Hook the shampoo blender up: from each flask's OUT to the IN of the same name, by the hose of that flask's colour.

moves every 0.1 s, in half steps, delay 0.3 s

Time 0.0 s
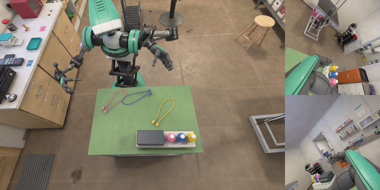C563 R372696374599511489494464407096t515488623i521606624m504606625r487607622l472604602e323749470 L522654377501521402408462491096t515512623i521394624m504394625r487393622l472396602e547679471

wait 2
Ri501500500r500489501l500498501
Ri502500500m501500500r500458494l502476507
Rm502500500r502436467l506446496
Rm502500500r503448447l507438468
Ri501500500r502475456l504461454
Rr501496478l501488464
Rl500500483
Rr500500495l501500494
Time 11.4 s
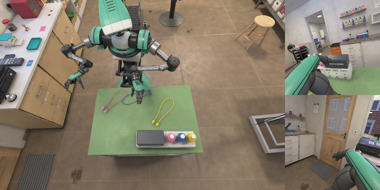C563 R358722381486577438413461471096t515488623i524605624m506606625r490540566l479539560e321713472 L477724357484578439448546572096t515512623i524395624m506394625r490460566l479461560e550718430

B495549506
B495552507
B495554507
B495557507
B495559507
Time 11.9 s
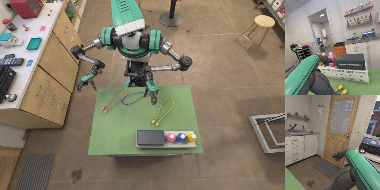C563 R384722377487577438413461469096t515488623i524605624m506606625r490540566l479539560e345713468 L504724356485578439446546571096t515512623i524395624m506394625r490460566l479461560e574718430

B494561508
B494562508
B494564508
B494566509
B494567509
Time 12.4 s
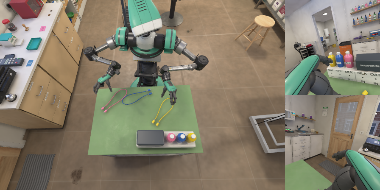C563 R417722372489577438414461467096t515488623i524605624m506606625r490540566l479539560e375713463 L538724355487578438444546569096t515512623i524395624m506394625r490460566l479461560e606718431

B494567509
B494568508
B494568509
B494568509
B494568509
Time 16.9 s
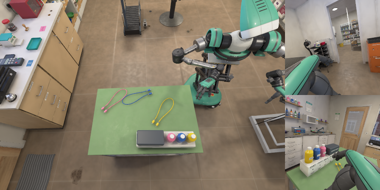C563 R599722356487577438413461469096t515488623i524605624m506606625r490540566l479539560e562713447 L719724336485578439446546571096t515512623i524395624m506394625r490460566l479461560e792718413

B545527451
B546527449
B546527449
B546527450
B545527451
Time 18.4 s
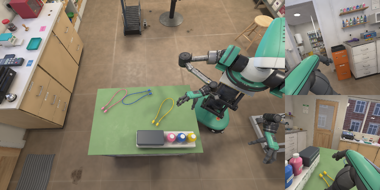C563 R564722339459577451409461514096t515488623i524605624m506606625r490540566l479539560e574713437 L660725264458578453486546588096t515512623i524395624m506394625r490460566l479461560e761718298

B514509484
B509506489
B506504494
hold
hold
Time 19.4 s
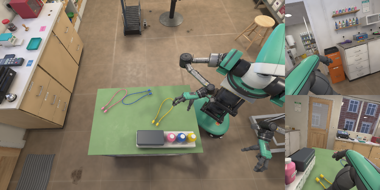C563 R557722338455577455410461521096t515488623i524605624m506606625r490540566l479539560e576713434 L647724256454578457493546589096t515512623i524395624m506394625r490460566l479461560e749717279

R457548494513524476500t500512500i500489500m500488500 L453552585519524491500t500488500i500511500m500512500e459522497
R457546494513524476500t500513500i500489500m500488500 L453552587519524493500t500487500i500511500m500512500e456524500
R455546496513524476500t500514500i500489500m500488500 L453550585517524494500t500486500i500511500m500512500e454524500
R453548496513524474500t500512500i500488500m500488500 L453552585517524494500t500488500i500512500m500512500e452526502
R453548494513524474500t500510500i500489500m500488500 L453552585519524491500t500490500i500511500m500512500e450526507
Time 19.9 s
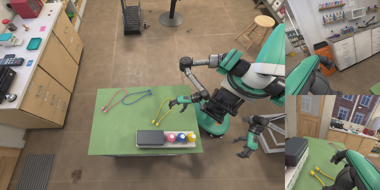C563 R548732338463588470409474534065t515506624i524584626m506588625r490540566l479539560e575716427 L637735274453585475511534593065t515494624i524416626m506412625r490460566l479461560e741722278

R455548494513524476500t500509500i500494500m500490500 L453550585519524491500t500491500i500506500m500510500e451528509
R453550496513524476500t500502500i500496500m500495500 L453550585519524493500t500498500i500504500m500505500e451528511
R453552496513522478500t500503500m500497500 L455552583517524494500t500497500m500503500e451530513
R457544496510518483500t500502499i500497499m500498499 L453552585517522494500t500498499i500503499m500502499e450530517
R467536496505510491500t501515497i499492498m500492498r500500498l500500498 L455550583515520494500t501485497i499508498m500508498r500499498l500500498e448530521
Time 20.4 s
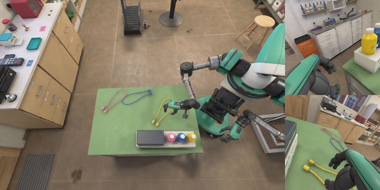C563 R537745337480597487414489551033t515522624i524570626m506570625r490540566l479539560e576718415 L625749297457590498533518593033t515478624i524430626m506430625r490460566l479461560e729729279

R482518500502504498500t500501500i500499500m500499500r500501500l500500499 L463540570510514497500t500499500i500500499m501500500r500499500l500500499e454524520
Rt501510498i500496499m500495499r500500499l500500499 L474528550t501491498i499504499m500504499r500500499l500500499
R500498500500500500500t499494502i501505501m500504501r500500501l500500501 L487514526t499506501i500495501m500496501r500500501l500500501
hold
Lr500500501
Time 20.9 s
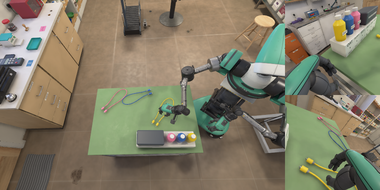C563 R529754337490599495420495559020t516530623i523564625m506565625r490540565l479539559e577719406 L615761317462591515548505588020t516470623i523435624m506434624r490459565l479461559e716736284

L500498500t500502501
R500500500
R496508497
R493520491
R486536486
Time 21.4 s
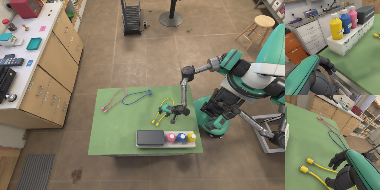C563 R529754336490599495419495559028t515525625i524568625m506568625r490540566l478539560e577719406 L613763319462591515548505588028t515475624i523432625m506432625r490460566l479461560e713738285

R481546480
R479554477500498500500
R479552479
R484542484
R490528487
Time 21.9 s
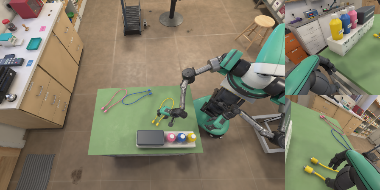C563 R526762333490599495419495559028t515525625i524568625m506568625r490540566l478539560e579721402 L613763319462591515548505588028t515474624i523432625m506432625r490460566l479461560e713738285

R495514495
R498504498
hold
hold
R499506496
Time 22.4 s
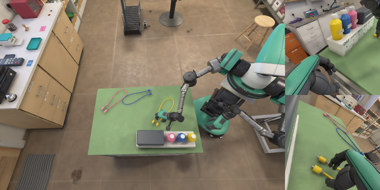C563 R522770330490599495419495558028t515525625i524568625m506568625r490540566l478539560e581723397 L613762319462591515548505588028t515474624i523432625m506432625r490460566l479461560e713737285

R497514492
R494524489
R494528489
R497524494
R500516498
hold
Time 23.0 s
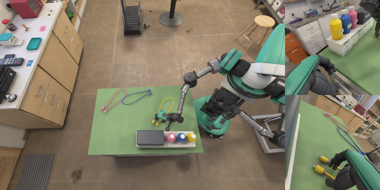C563 R522773328490599495419495558028t515525625i524568625m506568625r490540566l478539560e583724394 L613762319462591515548505588028t515474624i523432625m506432625r490460566l479461560e713737285

hold
hold
R498504500t500505499i500497500m500498500
R496504503t500507500i500495500m500495500
Ri500495500
Ri500495500m500495500
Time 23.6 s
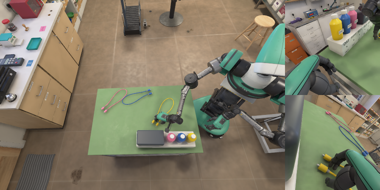C563 R521776327490599494419495558028t515525625i524568625m506568625r490540566l478539560e584725393 L613762319462591515548505588028t515474624i523432625m506432625r490460566l479461560e713737285

Rt500506500i500495500m500495500
Rt500506499i500495500m500495500
Rt500506499i500494500m500495500
Rt500506500i500494500m500495500
Ri499494500m500495500
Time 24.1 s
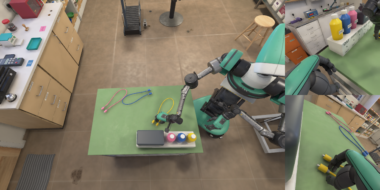C563 R521776327490599494419495558014t515532625i524561626m506561625r490540566l478539560e584725393 L614762319462591515548505588028t515474624i523432625m506432625r490460566l479461560e713738285

Rt500505500i499498500m500495500
Rt500500499i499499499m500494499 L500500500
R500506500m500494499
Rm500494499
R502504500m500494500
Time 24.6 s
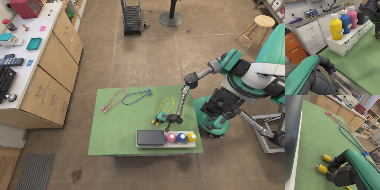C563 R521776328490599494419495558004t515537625i524556626m506556626r490540566l478539560e584725393 L613762319462591515548506588028t515474624i523432625m506432625r490460566l479461560e713737285

R502498500
R502492498m500499499e497488504
R500474498t501514496i499495498m499495497r500500499l500500499e495484505
R500458500t502524492i498490496m499491494r500500497l501500497e493482507
R500456502t502519494i499492498m499492496
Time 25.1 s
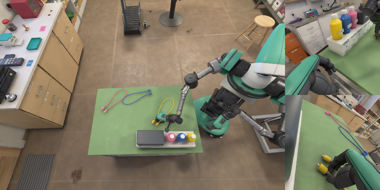C563 R521776328490599495419495558005t515533625i523555625m506550626r490540566l478539560e584725393 L613763319462591515548505588028t515474624i523432625m506432625r490460566l479461560e713738285

R502466500t501515495i499495498m499493496r500500497
R500482500r500500497l501501497
Ri499495498
Rr500500497
Rr500500497l500500498
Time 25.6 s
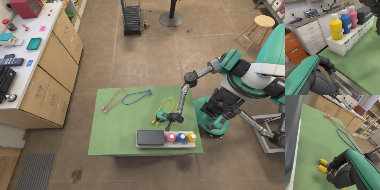C563 R521768328490599495419495558003t515535625i523553625m506552626r490540563l479539557e582721394 L613762319462591515548505588028t515474624i523432625m506432625r490460566l479461560e713738285

Rl500500498
R502498502498498500500r500501497l500500498
R510492501494494501500l500501498
R518484502488488502500
R531474504480482503500r499501499
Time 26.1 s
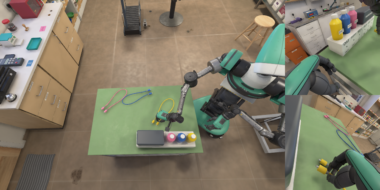C563 R521768328490599494419495558003t515535625i524553625m505552626r490540559l479540553e582721394 L613762319462591515548505588028t515474624i523432625m506432625r490460566l479461560e713738285

R539468507474476501500t502517495m500492496l500501499
R545464506472474502500t502520493i498493497m500491495r499501499
R547464504472472500500t503522492i498492497m500489495r500502499
R545468504473472496500t503524491i498491496m499488494
R545472504473474492500t503527489i498489495m498487493
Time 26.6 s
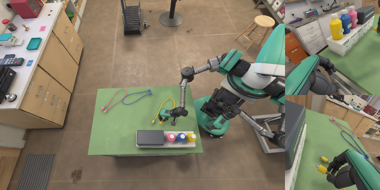C563 R528762328490597478411501546003t515535625i524553625m506552626r490542556l478541551e578723407 L613763319462591515548505588028t515474624i523432625m506432625r490460566l479461560e713738285

R547482502474474487500t503530487i497488494m498486492
R549492502476474485500i497488495
R551498501479472481500
R553500501481472478500e504490548
R553500501485474476500
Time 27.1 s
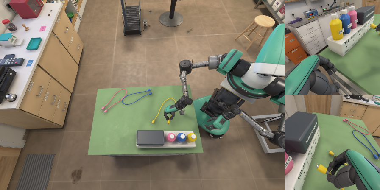C563 R540756327503589455404515522002t515535625i523554625m507551626r490543556l478542551e577723426 L613763319462591515548505588028t515474624i523432625m506432625r490460566l479461560e713738285

R551502501487474476500
R548508500489472475500
R546512498491474475500t503527489i498489495m499487493
R546520498494474473500t503525490i498490496m499488494
R544526498498474472500t503523492i498492497m500489495
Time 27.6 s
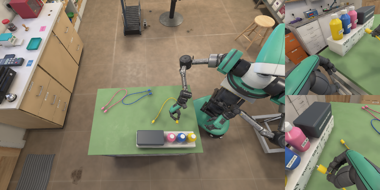C563 R555756327531578446406535496002t515535625i523554625m506551626r490543556l478542551e578722437 L613763319462591515548505588028t515474624i523432625m506432625r490460566l479461560e713737285

R544532498500474472500t503516495i499496498m503492496
R546536496501476476500t501511497i500497499m499495498r500500501l500500501
R544532498502484484500r500499502l500499502
R536524499501492492500r500499503l501499503
R524512501
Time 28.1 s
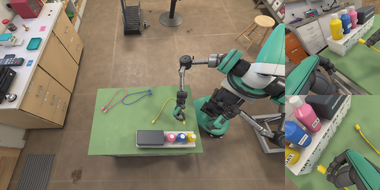C563 R567761327560565454421556475002t515534625i523553625m506551626r490543556l478542551e579724439 L613763319462591515548505588028t515474624i523432625m506432625r490460566l479461560e713737285

Rr500499502
R500500500500500500500l500500501
hold
hold
R497500496506500499500
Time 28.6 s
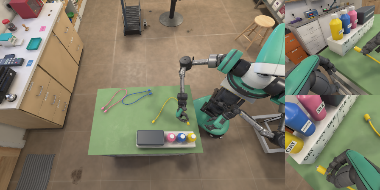C563 R574766327566562458425560471003t515534625i524552625m506551626r490542559l479541554e580727438 L613762319462591515548505588028t515474624i523432625m506432625r490460566l479461560e713737285

R497500492512502498500
R494502485520502499500
R491504481524502501500
R491504477528504500500
R493502479528504500500
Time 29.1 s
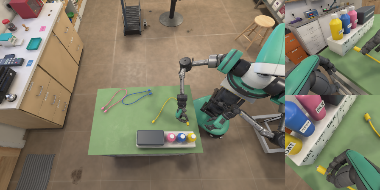C563 R573766326567564461426562474003t515534625i524552625m506551626r490541560l478541554e579727436 L613762319462591515548505588028t515474624i523432625m506432625r490460566l479461560e713737285

R493502479526502501500
R493504479522502499500
R495504480514502500500
R498502484
R501500492
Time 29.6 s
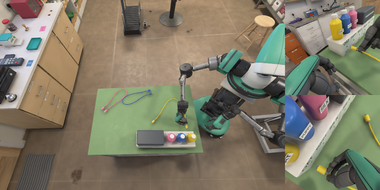C563 R571767321566571476426566491003t515534625i524552625m506551626r490541560l478541554e578727420 L613763319462591515548506588028t515474624i523432625m506432625r490460566l479461560e713737285

R502500498500500500500
hold
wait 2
R500500498
R501500496
R501500494
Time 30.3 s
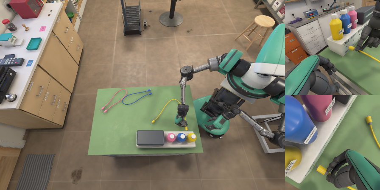C563 R571768318566572478426567495003t515534625i524552625m506551626r490541560l478541554e578726413 L613763319462591515548505588028t515474624i523432625m506432625r490460566l479461560e713737285

R501500492
R499498492
R501498490
R502498488
hold
